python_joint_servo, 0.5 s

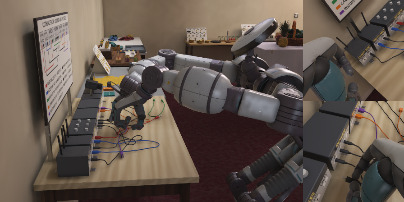R joints 135 28 -102 92 -110 96 -16, 872 -92 86, 40 22 -89, -1 -97 -25, 0, tips 25 43 133, 27 68 136, 9 56 78. L joints 150 68 -101 100 94 -63 11, 780 379 231, 0 0 -100, -93 37 0, 8, tips 24 -38 133, 26 -79 136, 9 -54 93. Torso joints 290. Base. Camera 791 1507 702, -8 -95 -30, -100 9 0
right.servo_j([2.349, 0.480, -1.772, 1.603, -1.925, 1.674, -0.271])
right.gripper.move(0.000)
right.move_thumb(0.025, 0.043, 0.133)
right.move_index(0.027, 0.068, 0.136)
right.move_middle(0.009, 0.056, 0.078)
left.servo_j([2.612, 1.188, -1.770, 1.746, 1.640, -1.094, 0.193])
left.gripper.move(0.008)
left.move_thumb(0.024, -0.038, 0.133)
left.move_index(0.026, -0.079, 0.136)
left.move_middle(0.009, -0.054, 0.093)
torso.move(0.290)
base.move(0.000, 0.000, 0.000)

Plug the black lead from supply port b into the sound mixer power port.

right.servo_j([2.298, 0.394, -1.765, 1.561, -1.940, 1.655, -0.207])
right.move_thumb(0.027, 0.052, 0.129)
right.move_index(0.029, 0.060, 0.131)
left.servo_j([2.612, 1.188, -1.770, 1.747, 1.641, -1.093, 0.194])
left.move_index(0.026, -0.079, 0.135)
